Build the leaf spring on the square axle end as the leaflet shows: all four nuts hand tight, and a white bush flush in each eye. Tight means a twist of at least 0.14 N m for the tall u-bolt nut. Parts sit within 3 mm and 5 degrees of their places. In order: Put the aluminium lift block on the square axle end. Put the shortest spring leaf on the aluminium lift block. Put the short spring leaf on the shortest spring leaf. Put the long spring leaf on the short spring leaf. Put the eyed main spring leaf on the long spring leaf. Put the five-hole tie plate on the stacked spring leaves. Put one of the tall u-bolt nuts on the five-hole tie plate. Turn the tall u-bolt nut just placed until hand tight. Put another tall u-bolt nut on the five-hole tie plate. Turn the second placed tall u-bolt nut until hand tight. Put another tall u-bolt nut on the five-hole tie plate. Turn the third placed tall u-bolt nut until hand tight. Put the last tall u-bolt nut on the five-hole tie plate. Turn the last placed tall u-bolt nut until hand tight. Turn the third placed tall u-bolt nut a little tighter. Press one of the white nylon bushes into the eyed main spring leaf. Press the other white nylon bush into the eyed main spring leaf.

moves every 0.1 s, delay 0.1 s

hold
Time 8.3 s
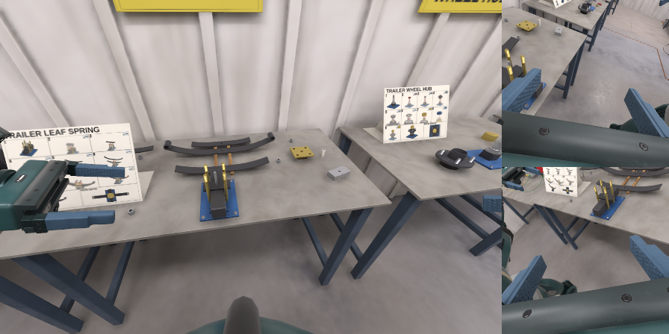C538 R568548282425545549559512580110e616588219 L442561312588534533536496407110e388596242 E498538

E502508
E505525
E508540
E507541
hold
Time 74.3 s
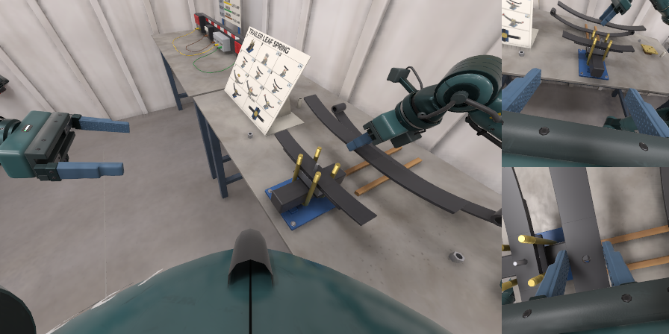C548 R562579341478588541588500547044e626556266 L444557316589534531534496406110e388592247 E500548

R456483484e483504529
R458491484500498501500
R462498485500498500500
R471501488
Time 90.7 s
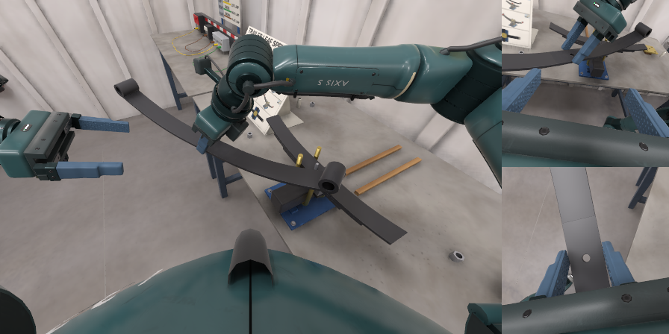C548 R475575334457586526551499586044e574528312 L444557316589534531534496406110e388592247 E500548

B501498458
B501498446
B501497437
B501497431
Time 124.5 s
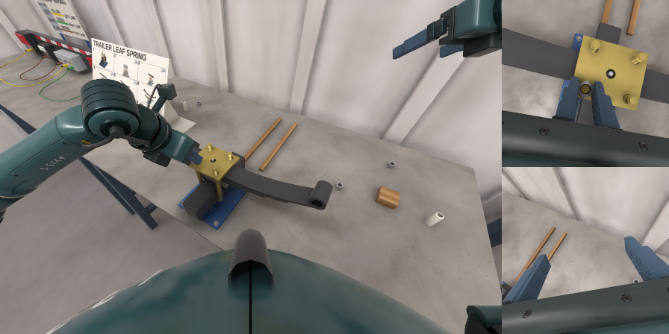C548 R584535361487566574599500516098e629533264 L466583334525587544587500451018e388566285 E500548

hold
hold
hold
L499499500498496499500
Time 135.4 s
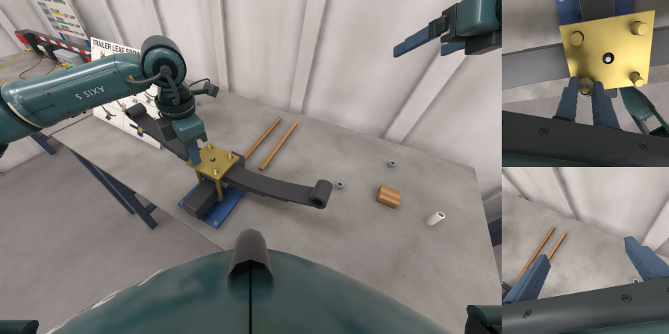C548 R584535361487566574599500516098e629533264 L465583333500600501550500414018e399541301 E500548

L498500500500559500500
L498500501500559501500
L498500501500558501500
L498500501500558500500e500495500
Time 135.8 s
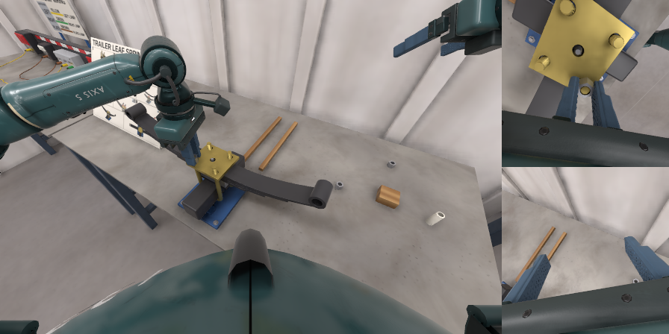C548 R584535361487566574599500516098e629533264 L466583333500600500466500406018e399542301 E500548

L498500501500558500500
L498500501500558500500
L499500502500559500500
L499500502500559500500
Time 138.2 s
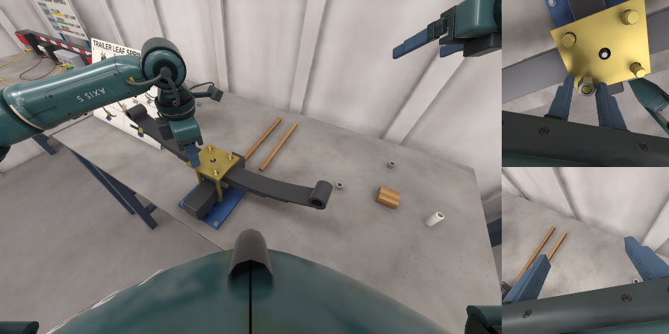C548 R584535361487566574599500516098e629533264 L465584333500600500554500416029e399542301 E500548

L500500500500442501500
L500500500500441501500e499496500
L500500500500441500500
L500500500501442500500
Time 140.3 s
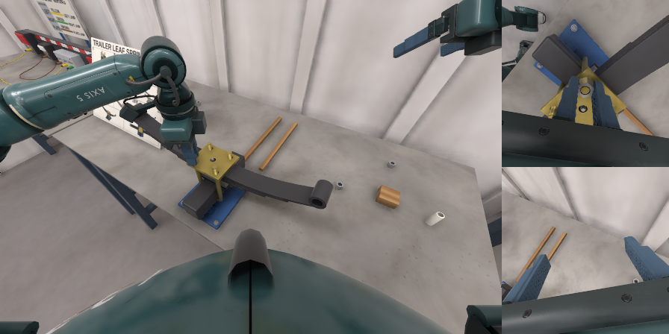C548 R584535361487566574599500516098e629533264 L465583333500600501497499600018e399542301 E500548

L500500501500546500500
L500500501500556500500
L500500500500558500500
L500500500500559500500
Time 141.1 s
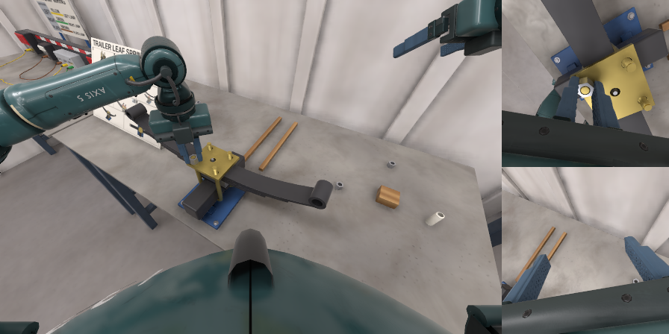C548 R584535361487566574599500516098e629533264 L465584333500600500599500516018e399543301 E500548

L499500500500558500500
L499500500500558500500
L499500500500559500500
L499500500500559500500
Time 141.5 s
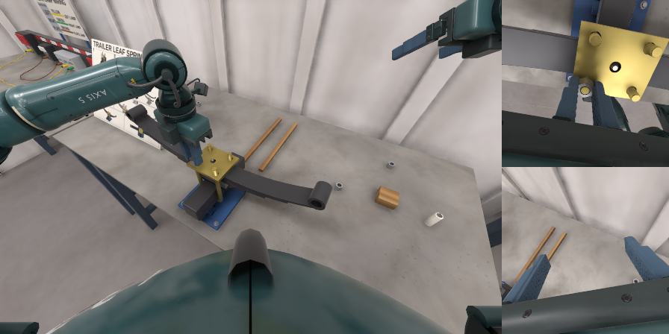C548 R584536361487566574599500516098e629533263 L465585333500600500576500435018e399543301 E500548

L498500500500558500500
L498500500500558500500
L498500501500558500500
L498500501500559500500
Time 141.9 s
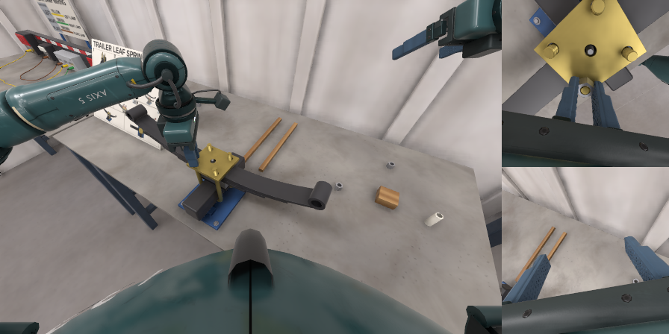C548 R584536361487566574599500516098e629533263 L465585333500600500499500400018e399543301 E500548

L498500501500559500500
L498500501500558500500e500497500
L498500501500558500500
L498500502500558500500
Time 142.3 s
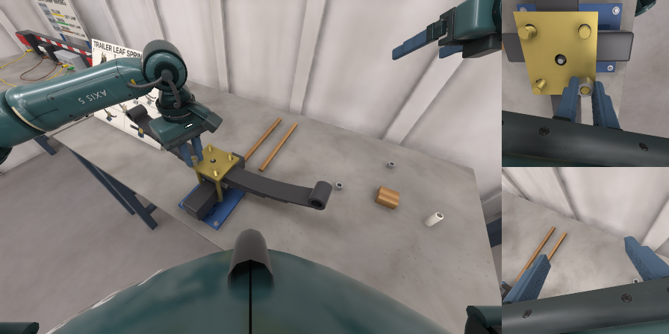C548 R584536361487566574599500516098e629533264 L465585333500600500422500437018e399543301 E500548

L499500502500558500500
L499500502500558500500
L499500502500554500500
L499500502500534500500
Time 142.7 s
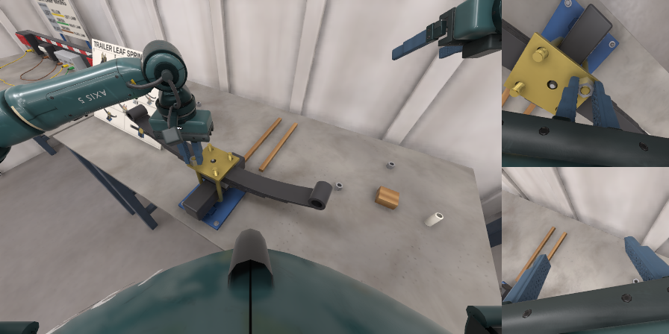C548 R584536361487566574599500516098e629533264 L465585333500600500402500519018e399542301 E500548

L499500502501512500511
hold
L500500500500496500500
L501500500500475500500
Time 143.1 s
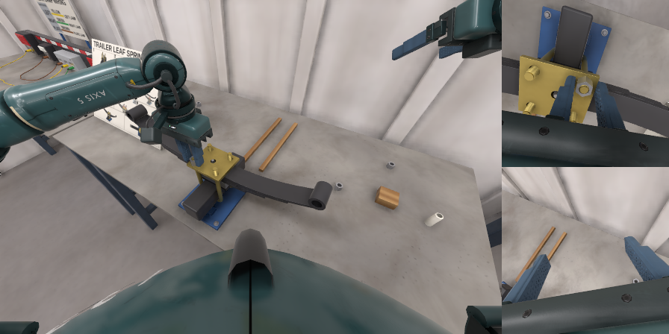C548 R584536361487566574599500516098e629533263 L465585333500600501412500548030e398542301 E500548

L501500500500454500500e499496500
L500500500500443500500
L499499500500441500500
L500500500500441500500
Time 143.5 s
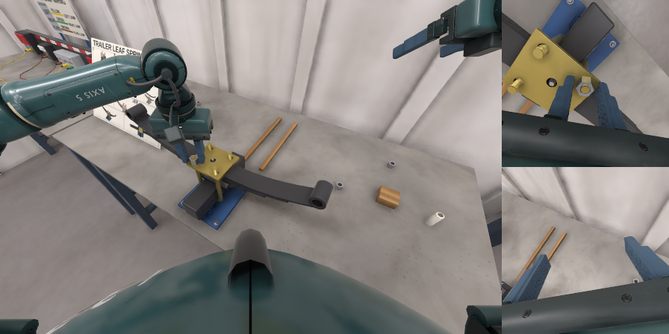C548 R584535361488566574599500516098e629533264 L465584333500600501400500493029e398541301 E500548

L500501500500442500500
L500500500500442500500
L500500500500442500500
R500500500 L500500500500441500500
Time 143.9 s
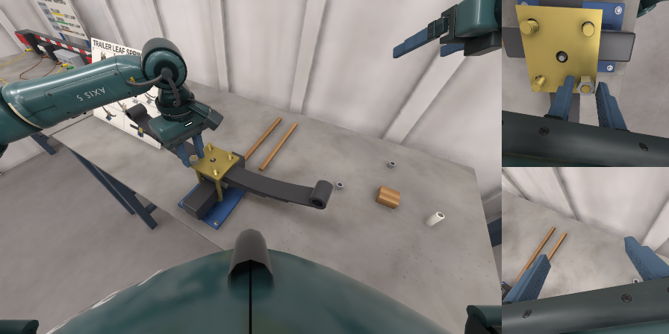C548 R584535361487566574599500516098e629533264 L465584333500600500441500419029e399541301 E500548

L500500500501442500500
L500500500501441500500
L500500500500442500500
L500500500500441500500
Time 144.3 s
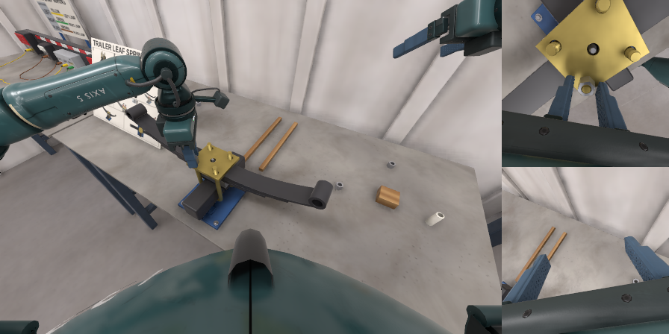C548 R584535361487566574599500516098e629533264 L465584333500600501524501403029e399542301 E500548

L501500500500442500500
L501500500500442500500
L500500500500442500500
L499500500500442500500e500497500
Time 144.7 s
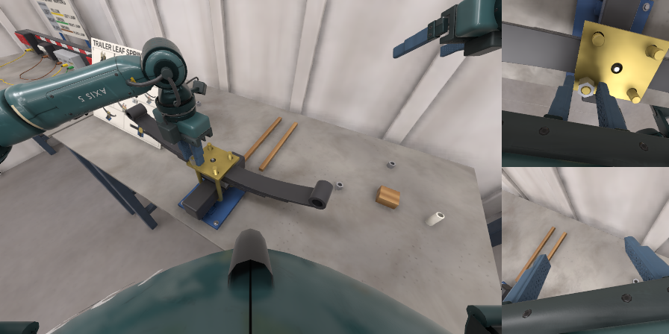C548 R584535361487566574599500516098e629533264 L465584333500600500590500456029e399543301 E500548

L499500500500441500500
L500500500501441500500
L501500500500441500500
L500500500500441500500
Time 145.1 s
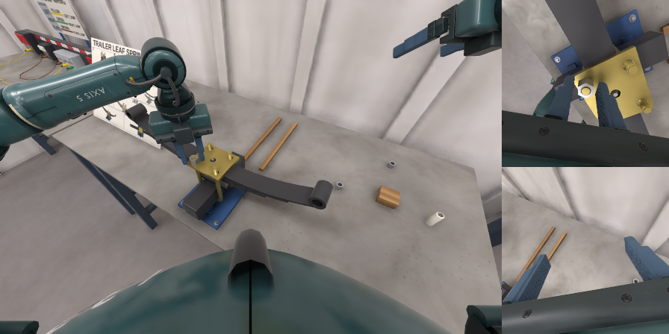C548 R584535361487566574599500516098e629533264 L465584333500600501591500540029e399542301 E500548

L500500500500442500500
L500500499500442500500
L500500500500445500500
L500500500500466500500
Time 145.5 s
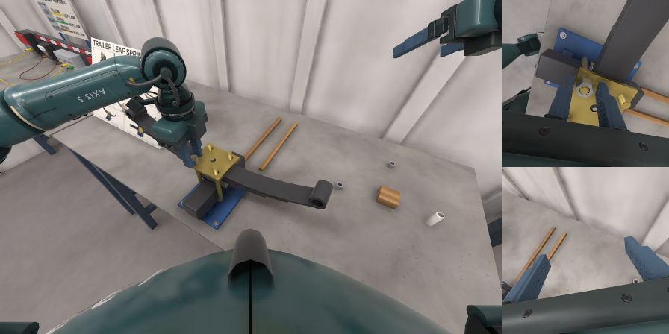C548 R584535361487566574599500516098e629533264 L465584333500600501528499596029e399543301 E500548

L500500500500488500500
L500500500500498500500
hold
L500500500500500500471
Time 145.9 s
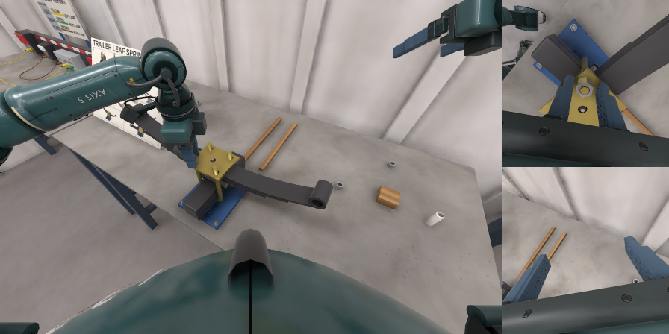C548 R584535361487566574599500516098e629533264 L465584333500600501497499600029e399543301 E500548

hold
hold
hold
L500500501500504500500
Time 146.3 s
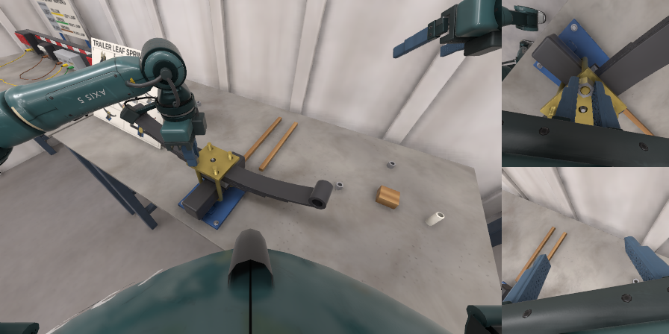C548 R584535362487566574599500516098e629533264 L465584333500600500497500600019e399543301 E500548

L500500501500524500500
L500500501500546500500
L500500501500557500500
L500500500500558500500
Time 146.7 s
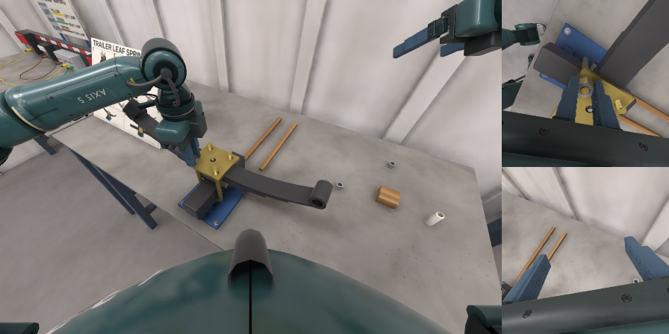C548 R584535362487566574599500516098e629533264 L465584333500600500531500595018e399543301 E500548

L500500500500558500500e500497500
L500500500500558500500
L500500500500558500500
L500500500500559500500
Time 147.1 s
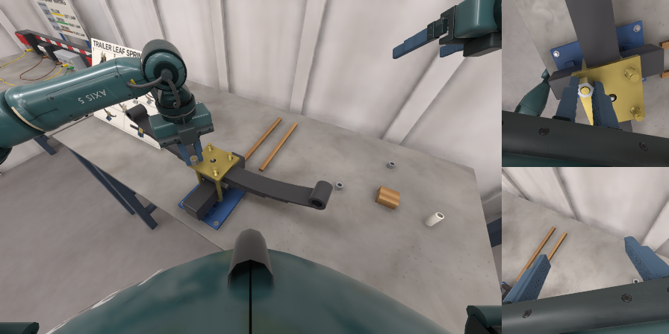C548 R584535362487566574599500516098e629533264 L465585333500600500593500538018e399543301 E500548

L499500500500558500500
L499500500500558500500
L499500500500558500500
L499500500500559500500
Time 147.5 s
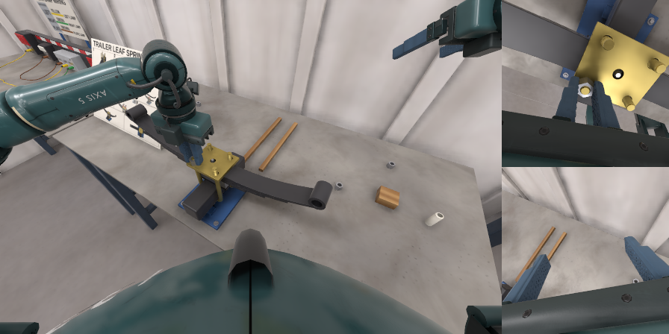C548 R584536361487566574599500516098e629533264 L465585333500600500589500454018e399543301 E500548

L499500500500558500500
L499500500500558500500e500497500
L498500500500558500500
L498500501500559500500
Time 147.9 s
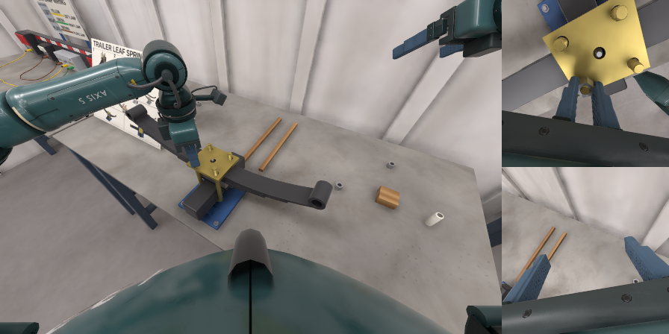C548 R584536362487566574599500516098e629533264 L466585333500600500523500403018e399543301 E500548

L498500501500559500500
L498500501500558500500
L498500501500558501500
L499500501500558501500
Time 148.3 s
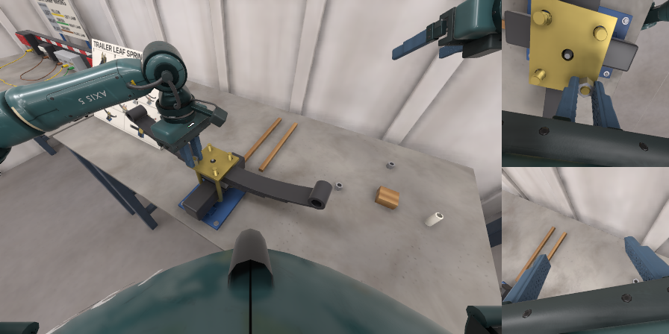C548 R584536361487566574599500516098e629533264 L465585333501600500440500420018e398543301 E500548

L499500501500559500500
L499500501500557500500
L499500501500542500500
L499500501501528500500
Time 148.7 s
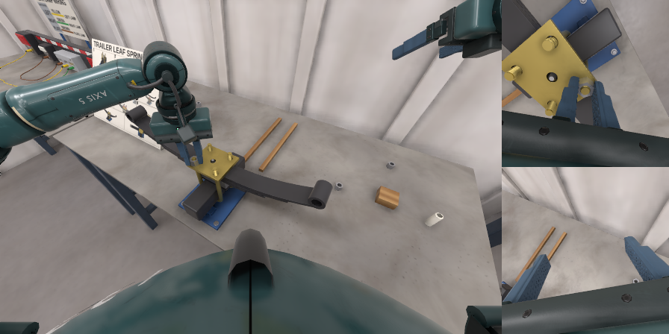C548 R584536361487566574599500516098e629533264 L465585333500600500400500492019e399543301 E500548

L499500501501522500500
L499500501500519500500
L499500501500512501500
hold
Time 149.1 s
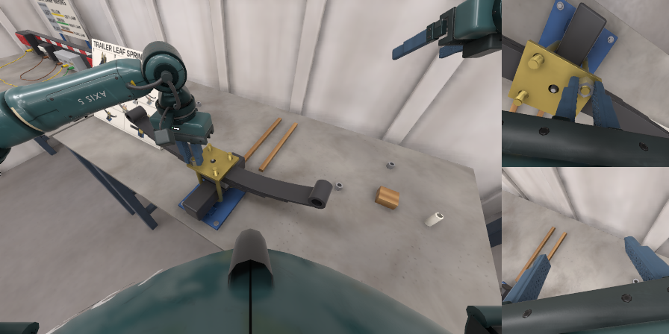C548 R584536361487566574599500516098e629533263 L465585333501600500404500526019e398543301 E500548

hold
L499500501500500500513
hold
hold
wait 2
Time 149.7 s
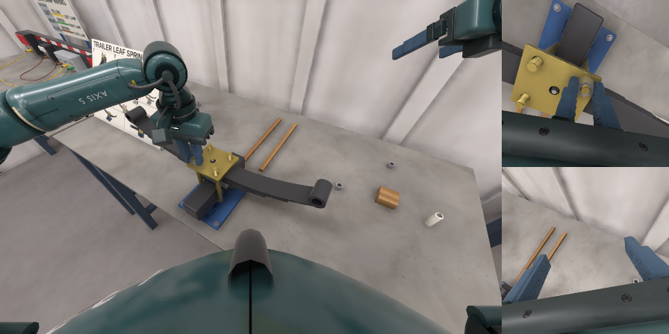C548 R584536361487566574599500516098e629533264 L465585333500600500405500530020e399543301 E500548

hold
hold
hold
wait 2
R499505499499497499460 L500494499
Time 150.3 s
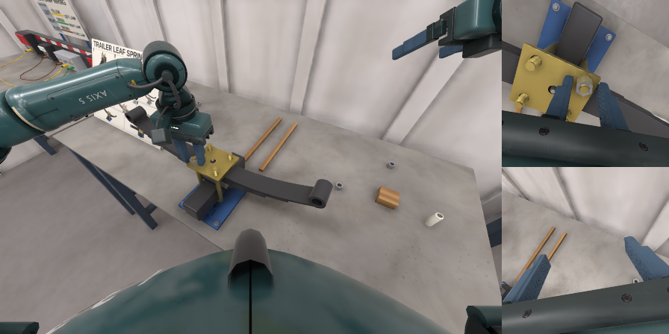C548 R584536361487566574599500516098e629533263 L465585333500600500405500530032e399543301 E500548

R496511497498493497460 L500488499
R493521494495487493460e501502497 L500481501500498499500e499488500
R490530491493482490462e500504500 L498476502500494498500
R488537489492477488500 L495475504500487495500
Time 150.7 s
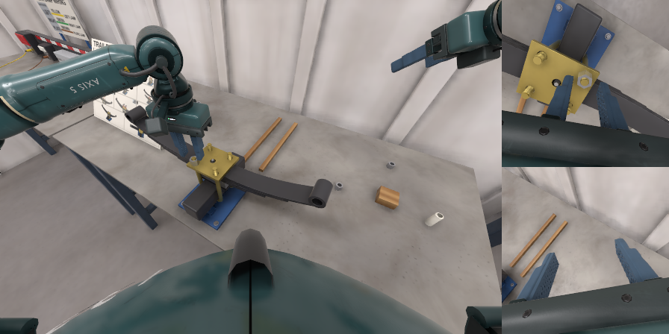C548 R582542360482570569595494530071e630533263 L465579333501600500404501528032e399540301 E500548

R486544486490473486500 L492477506500480492500
R486546485490472485500 L490482508500475489500
R486547485489472485500 L488485510500471488500
R486547485489472485500 L488487511500469488500
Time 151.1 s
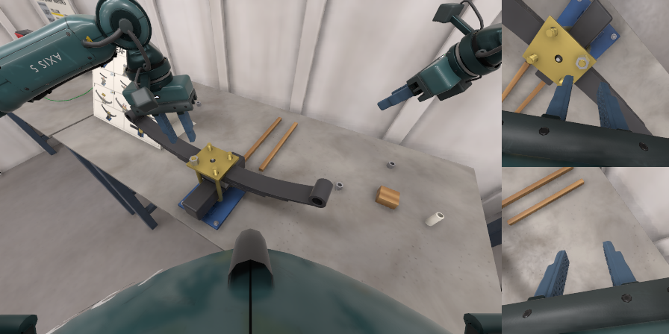C548 R576561353475583549573483566046e629536264 L461569336514599503401514497032e394537298 E500548

R487547485489471485500 L487488511500469488500
R488546485489471485500 L487488510500469487500
R489545485490472485500e491506518 L486487510499469487500
R489545485490472485500e489505520 L486486511499469487500
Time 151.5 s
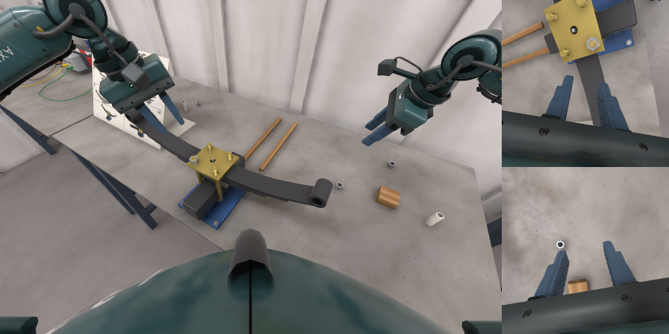C548 R571581347479595524535484592046e626539271 L456564341529595513418531453032e386538291 E500548

R490544486490472486500 L485486512499469487500
R491540487490475487500 L484486512499470486500
R493534489492479489500 L484486512499469486500
R495523493494485492500 L483485512499469486500
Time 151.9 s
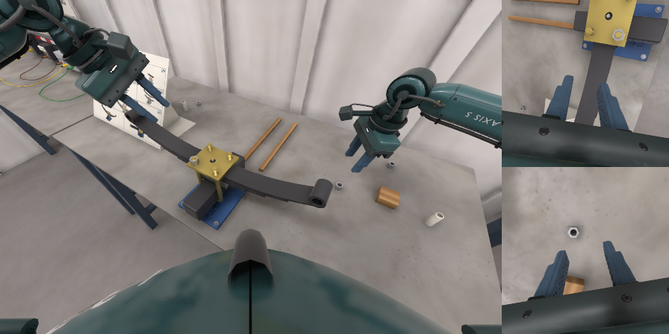C548 R567599341494600505494495600046e621543279 L449558346539588527455543422032e380538283 E500548

R497514496497491495500 L483485511498470486500
R499507498 L482485511498470486500
L482485512498470486500
R500499500500500500500 L481485512499470485500
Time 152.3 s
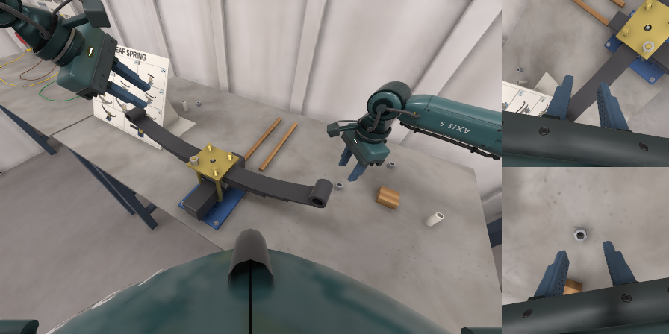C548 R566605339500600500482500598046e618545283 L441551351540581543504545411032e375538276 E500548

L480485511499470485500e493496486
L479486511498470485500e495494487
L479485511498470484500
L478485511498470484500
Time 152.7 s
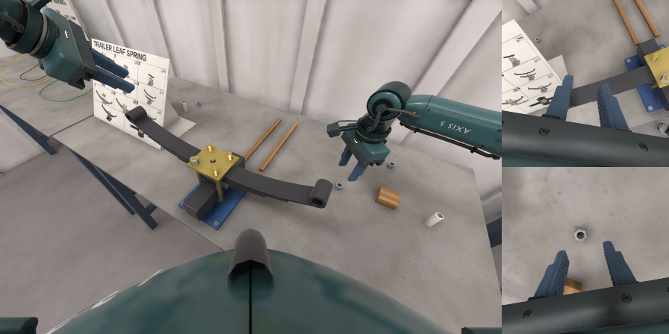C548 R566604339500600500482500598046e618545283 L432545356535573558552537423032e372536270 E500548

L479486510498471484500
L478486509498471484500
L478486509498471484500
L480487508499474485500
